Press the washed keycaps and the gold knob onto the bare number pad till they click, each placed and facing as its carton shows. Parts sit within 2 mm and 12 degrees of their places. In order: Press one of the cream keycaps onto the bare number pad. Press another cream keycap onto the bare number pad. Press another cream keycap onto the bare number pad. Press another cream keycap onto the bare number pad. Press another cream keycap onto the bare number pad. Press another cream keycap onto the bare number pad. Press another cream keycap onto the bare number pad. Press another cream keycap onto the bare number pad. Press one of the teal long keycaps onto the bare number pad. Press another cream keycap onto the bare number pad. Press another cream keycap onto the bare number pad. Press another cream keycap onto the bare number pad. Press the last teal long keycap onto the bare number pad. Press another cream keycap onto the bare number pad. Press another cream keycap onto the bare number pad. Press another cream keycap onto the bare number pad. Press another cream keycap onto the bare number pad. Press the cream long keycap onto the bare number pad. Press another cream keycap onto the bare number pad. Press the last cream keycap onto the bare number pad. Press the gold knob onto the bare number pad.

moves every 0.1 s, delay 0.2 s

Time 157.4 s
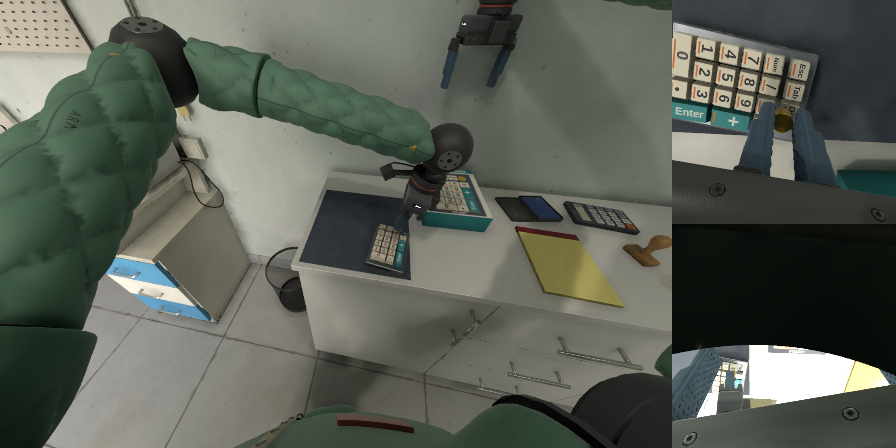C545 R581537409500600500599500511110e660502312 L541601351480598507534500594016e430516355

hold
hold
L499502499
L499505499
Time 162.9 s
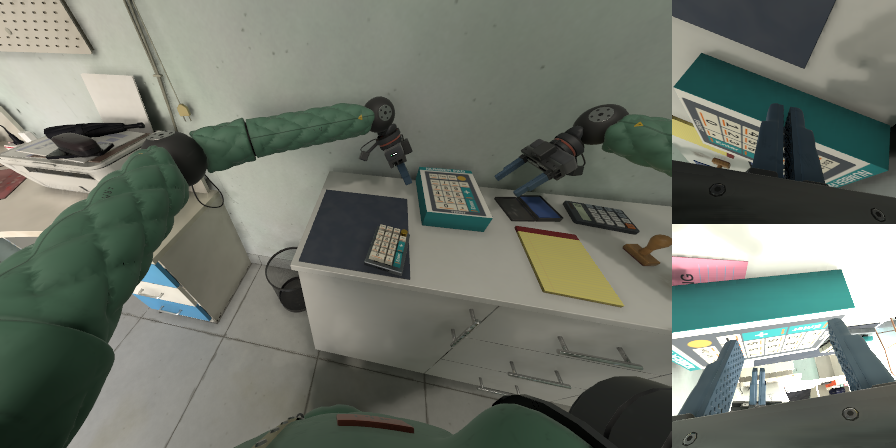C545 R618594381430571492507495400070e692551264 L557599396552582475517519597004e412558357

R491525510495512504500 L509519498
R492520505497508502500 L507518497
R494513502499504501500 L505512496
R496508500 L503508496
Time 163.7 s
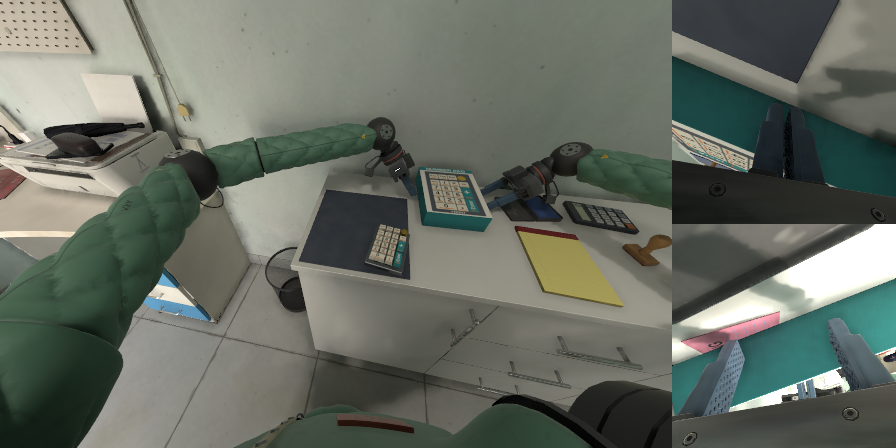C545 R613610387424565502484485403070e691552266 L562610395557578474517519597004e415568357

hold
hold
R499497498
R498496498
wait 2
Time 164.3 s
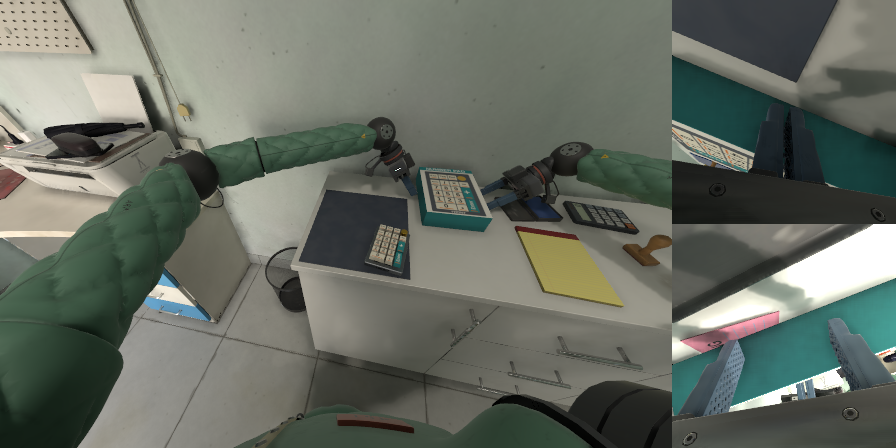C545 R613610387424565502484485402070e691552265 L563609396557578474517519597004e416568357

hold
R497498499 L502499498
R495499500 L504499498
R494499501 L505498498
R494499500 L504498499
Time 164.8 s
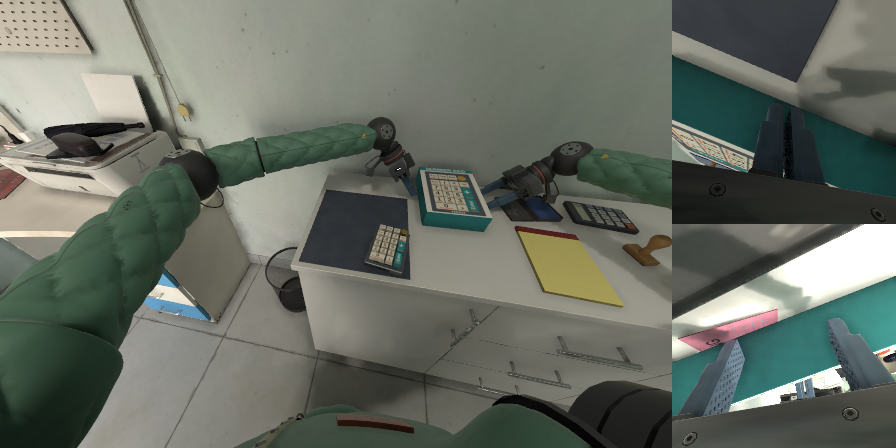C545 R613609387424565502484485402070e691552265 L563610396557578475517519597004e416568357

R495498500 L504498498
R496498499 L503498498
R496498499 L502498498
R496498499 L502498498
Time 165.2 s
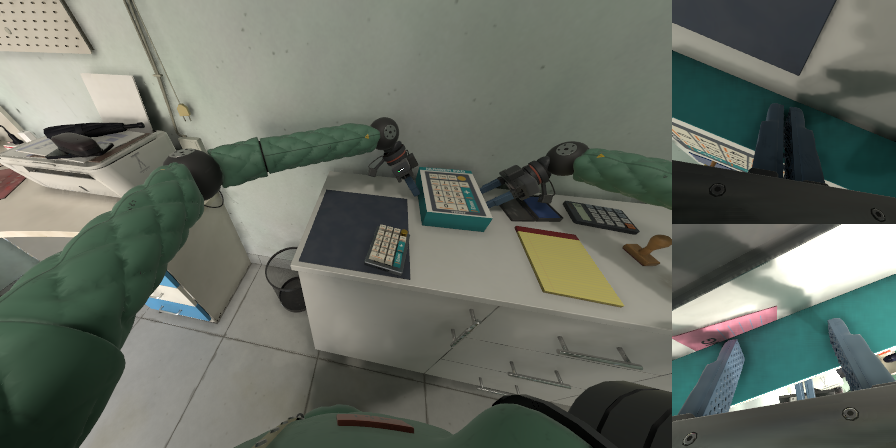C545 R611610387424565502484485402070e691551267 L565610395557578474517519597004e418568357

L502499498
hold
hold
hold
R496497498501500500500 L502497497
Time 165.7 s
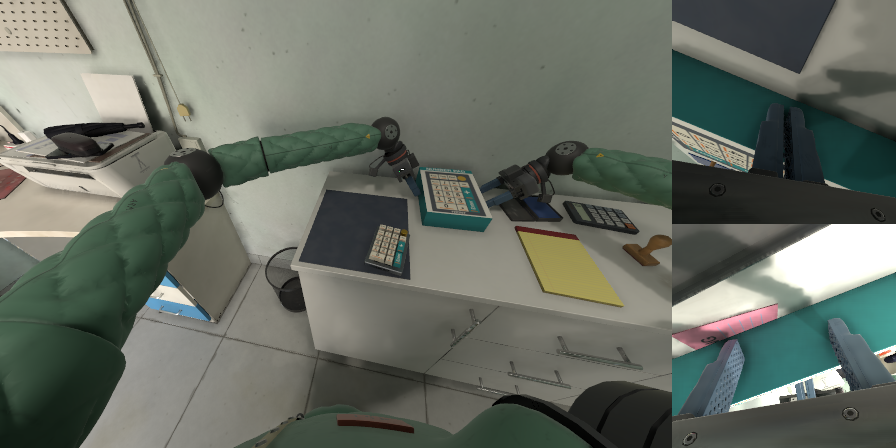C545 R611610387425566502484485403070e691551267 L565610395557578475517519597004e418568358

R496495498503500500500 L502495497501500499500
R496493497505500500500 L502492496503500499500
R496490497508500499500 L502490495504500499500
R496487496510500498500 L501488494506500498500
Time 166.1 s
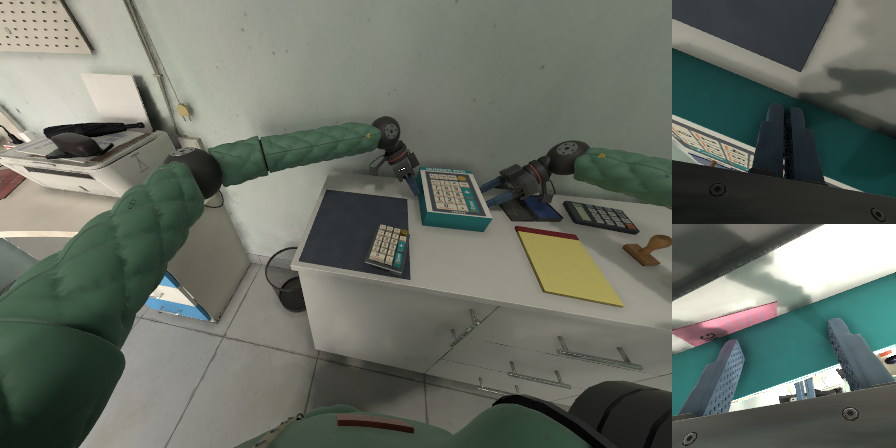C545 R610609387425566504483487402070e691552266 L565609395557579475517518597004e418568358

R496485496511500498500 L501486494507500498500
R496485495512500499500 L501485493507500498500
R496484494514500499500 L501484492508500498500
R496483493514500498500 L501485492508500498500
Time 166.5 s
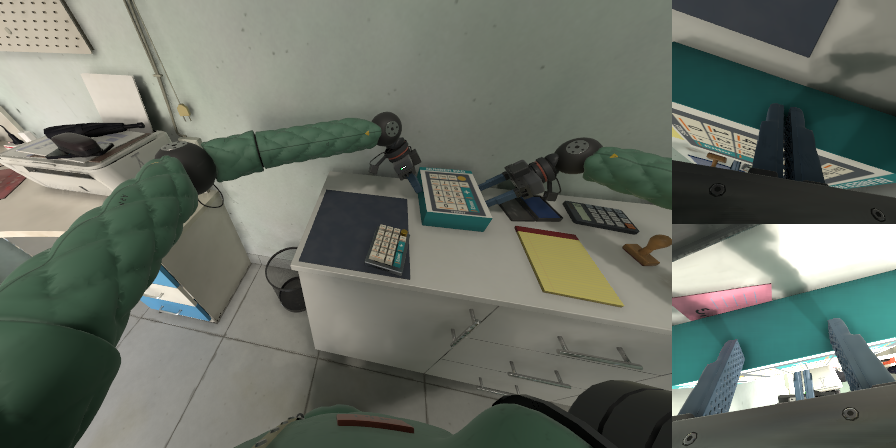C545 R610605386427567513483501401070e692554261 L565604394558580482517510598004e415564358

R497484493514500497500 L499484492508500498500
R498485493513500498500 L498485493508500498500
R498487493512500498500 L498487493507500498500
R498489494510500498500 L499489494506500499500
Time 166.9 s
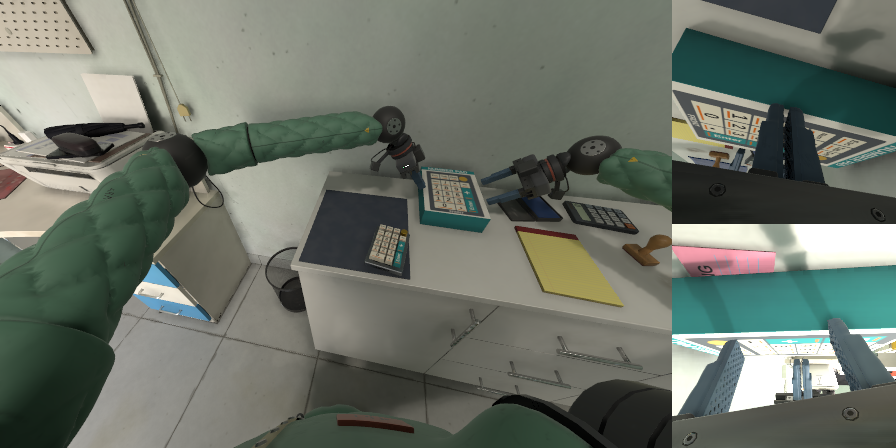C545 R609599384429565526484521404070e693558252 L565599391560580491517499599004e412559358

R499491495509500499500 L499491495505500499500
R499493496506500499500 L499493496504500499500
R499495497504500499500 L498496497
L499497498501500500500
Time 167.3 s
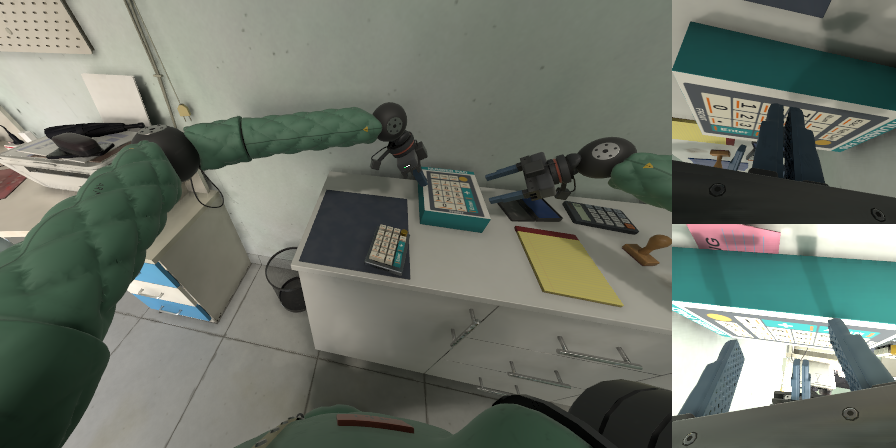C545 R609595382430562535484534407070e694561246 L565595389561579498517490598004e410555357

L499498499
hold
hold
R501499500499500501500 L498499501
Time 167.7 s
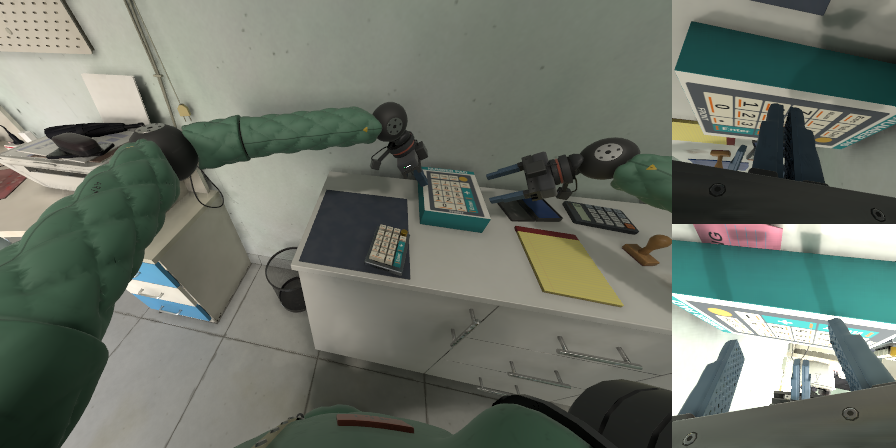C545 R609595382430562536484536408070e694562244 L565595389561579499517489598004e409555357

R503501501497500502500 L496500504499501500500
R507504503493500502500 L495503509498501500500
R509506505491501502500 L494506512497501500500
R510508507489502503500 L494508513496501501500
R508511507488501504500 L494510514495502501500
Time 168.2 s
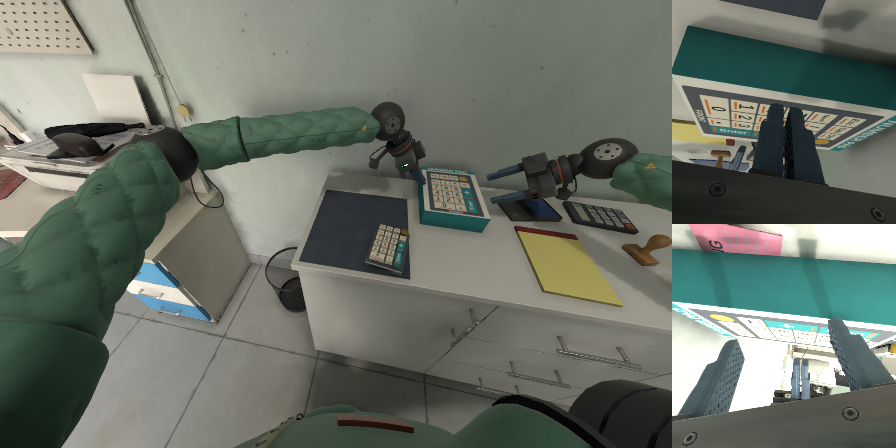C545 R611596383429562533484532407070e694561246 L564595391561579497517490598004e409556357

R504512508487501504500 L497512513495502501500
R501514508488502504500 L498514512496502501500
R498514508489502504500 L501514510496501501500
R498515507490501504500 L503515509497501500500
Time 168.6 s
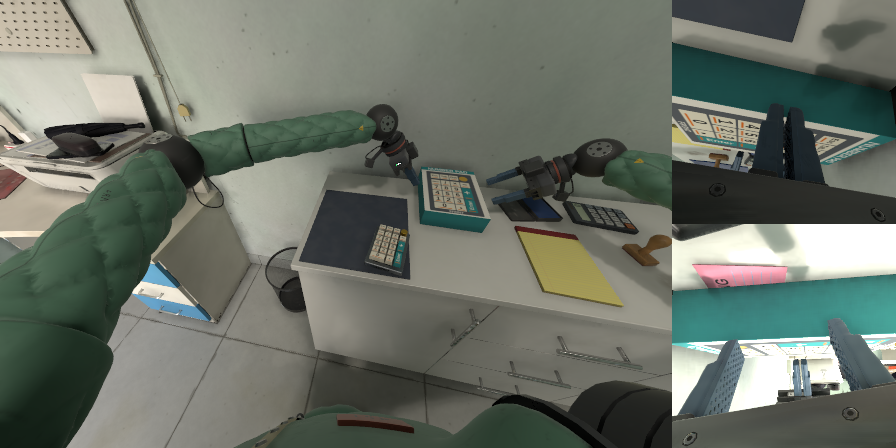C545 R614601386426563524481514403070e693558252 L562600397560580490520497598004e411561357

R498513507492500502500 L505515506497501500500
R498512506495500501500 L505514505
R498508504 L505509503
R498505502499501500500 L504505501
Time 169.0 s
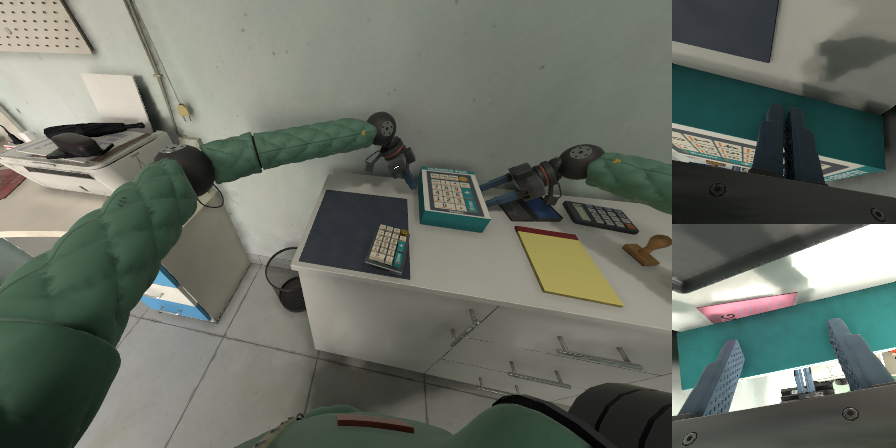C545 R614608389423562516479499402070e692554260 L563607401559579485522502598004e415566357

R497501501 L503501499
R495499501500500500500 L503500498
R495498501 L504499498
R495498500 L504499499
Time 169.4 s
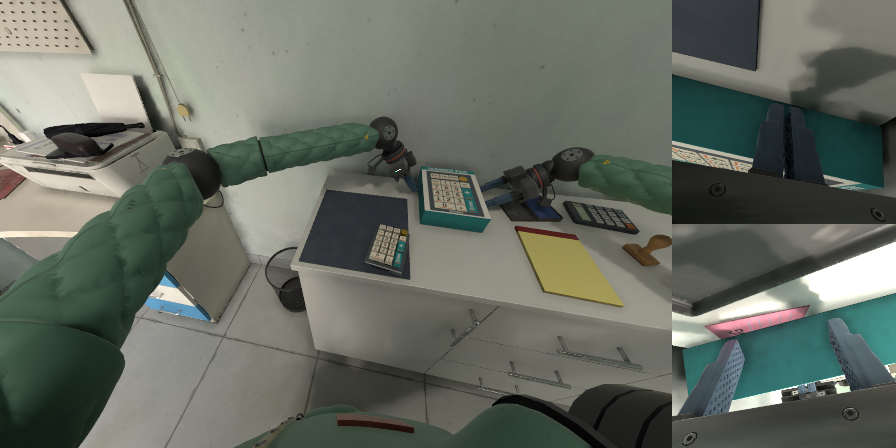C545 R613611391423562515478497402070e692553264 L566610402559579485522503598004e418568358

R495498499 L503498498
R496498499 L502498498
R495498500 L503498497500500500500
hold
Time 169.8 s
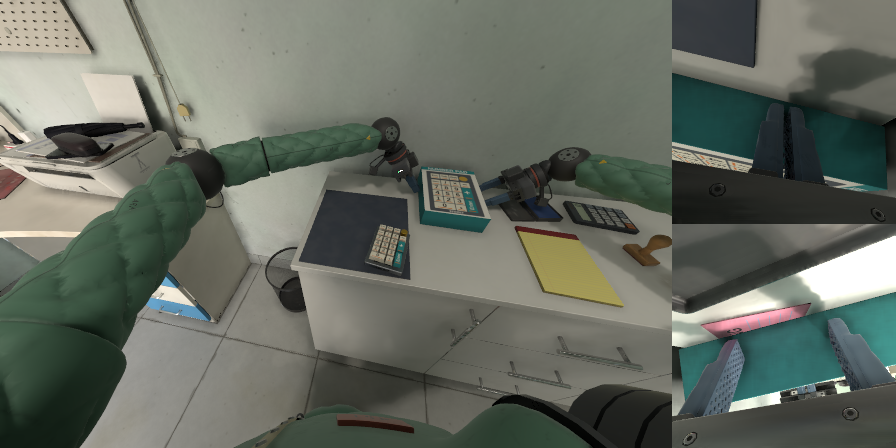C545 R612611391423562515478497402070e692553264 L567611402559579485522503598004e419568358

L504498497
hold
hold
hold
R495497499501500500500 L503498497
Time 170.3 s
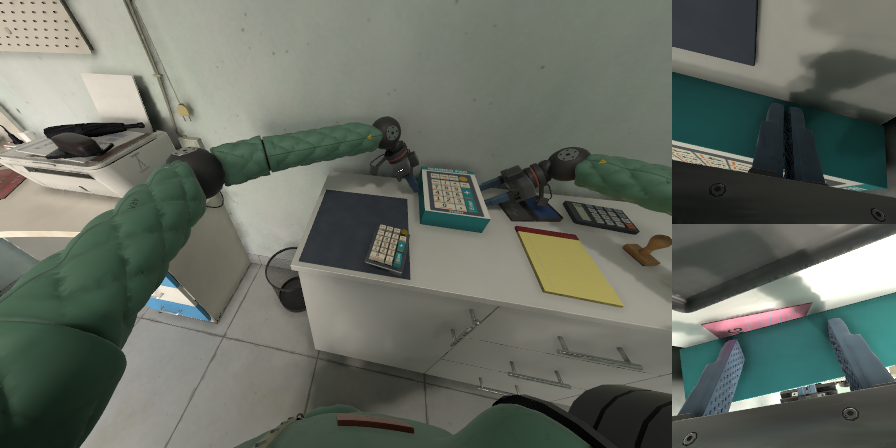C545 R611611392423563515478497402070e692553264 L567610402558580485521503598004e419567358

R495496499502500500500 L503497497501500499500
R495495499503500500500 L503495496
R495494499503500500500 L503494496502500499500
R495493498504500500500 L503494496e507499501
R495493498504500500500 L503494496502501498500e506499501
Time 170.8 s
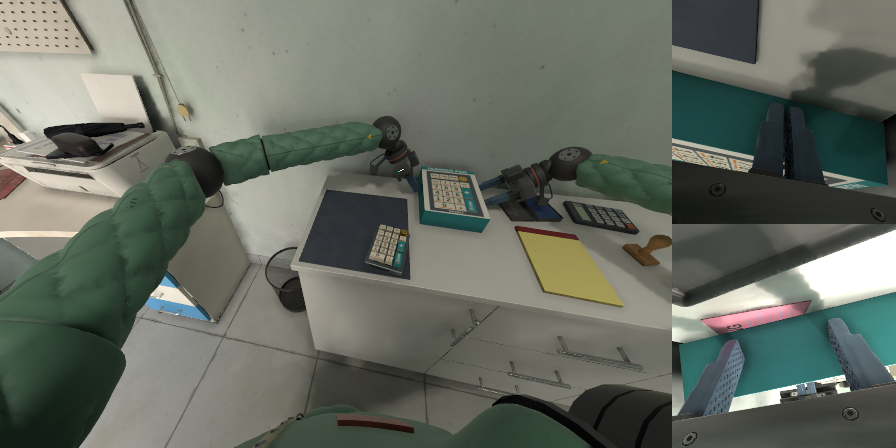C545 R611610391424563517478499402070e692553263 L567610402558580486521502598004e419567358

R495493499504500499500 L503493496502501498500e506500501
R495494499504499499500 L503493496502500498500e506502501
R495494499 L503494497e507502501
R495495498502500500500 L503495496501500499500e508503501
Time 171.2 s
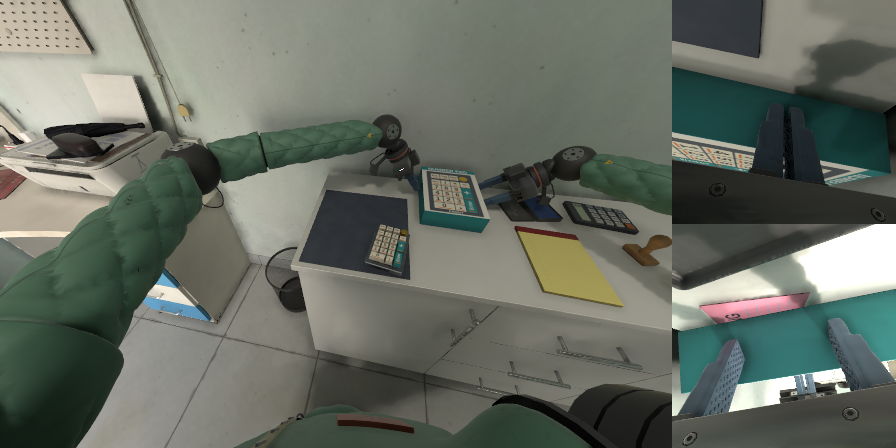C545 R611608391425563520478505403070e692554261 L567608401559580488522499598004e418565358

R495496499
hold
hold
hold
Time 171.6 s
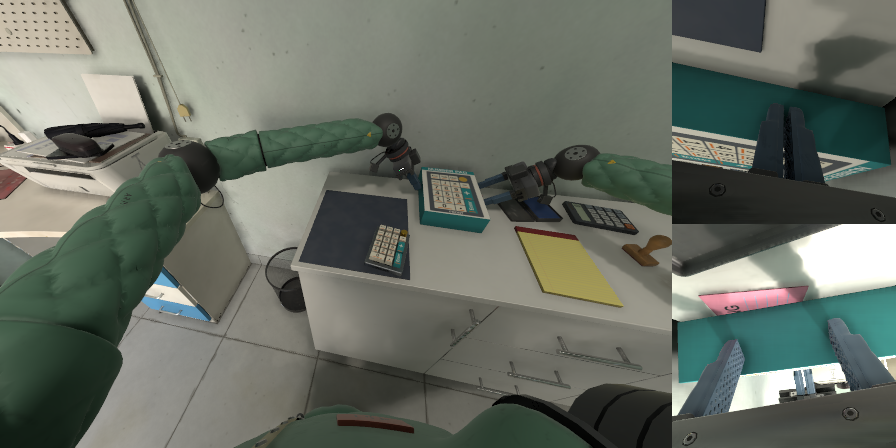C545 R611607391425563521478507403070e692555260 L567607401559580489522497598004e417564358

R501498498 L497497499
R507495496 L492495499
R508485493 L489486499
R505475491501499500500 L491478496501500499500
R501474493502497499500 L494476495503503499500
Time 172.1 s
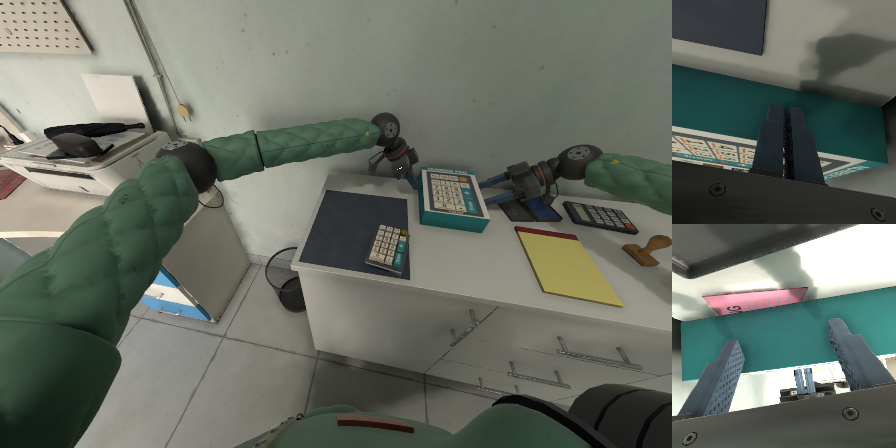C545 R614605390425562521478507403070e693555258 L564605401559580489522497598004e415563357

R499481496504495497512 L497482495505508499540
R496488502507490495500 L501488497509515499540
R494492506511486493500 L505492497513520498540
R492494509514482491500 L508495497517526498540
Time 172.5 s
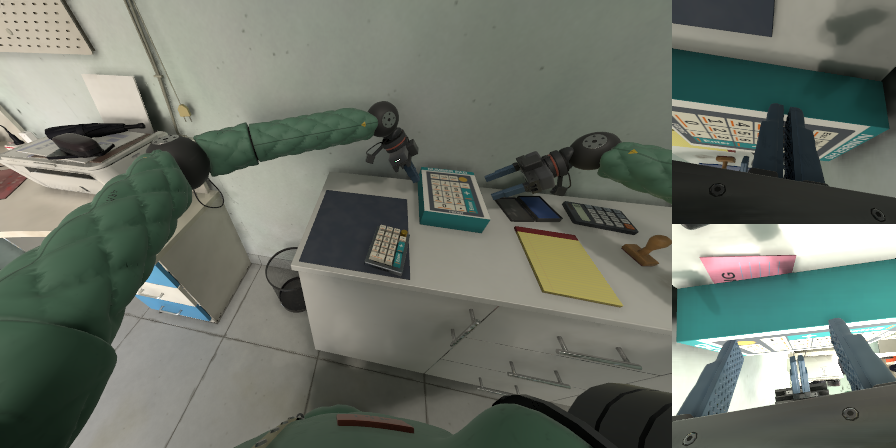C545 R614598389425564520483512402081e693555257 L563599400559580489529492595006e413561358

R491495510516479490500 L509496497521531497534
R491495511518476488500 L511496497524535497500
R491495511519474487500 L511496499525537497500
R491496510520474487500e492485529 L511497498525538497500
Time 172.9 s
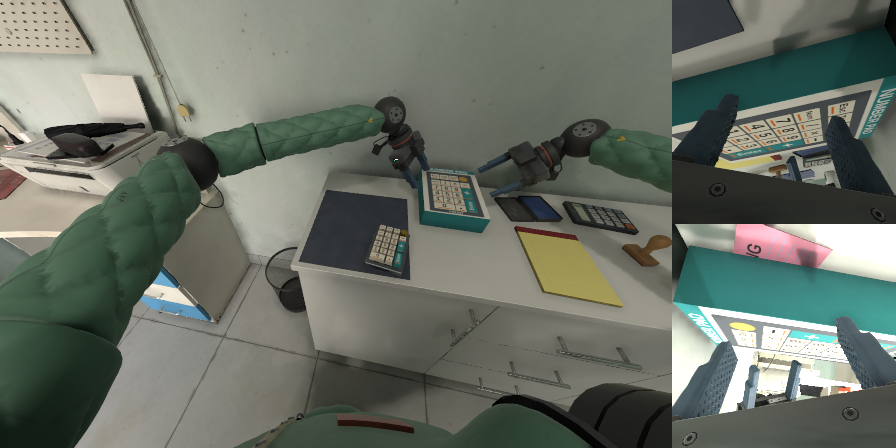C545 R611596393430570513517534408082e691551266 L567597399557581487566465567072e419563358

R492497509519474487500e493486525 L510497498525537496500
R493496508519476488500e493486522 L507498499524535496500
R494497507517478488500e494489519 L505499499522533497500
R496497506515480490500e495492516 L503499499520529498500
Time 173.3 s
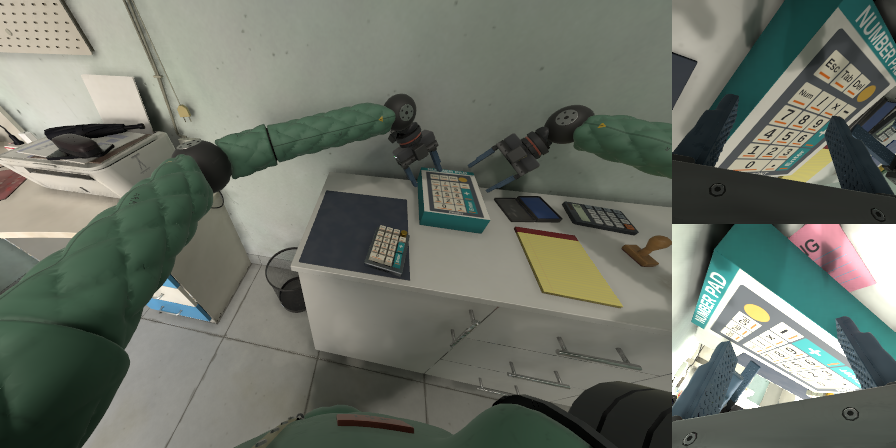C545 R608596397439578510551549429082e689547273 L571597399554583487584448518072e424563359

R497501504512483491500 L503502500517524498500
R498505503509488494500 L502506500512518499500
R497509503506492496500 L502509501507512499500
R498512503 L501511502
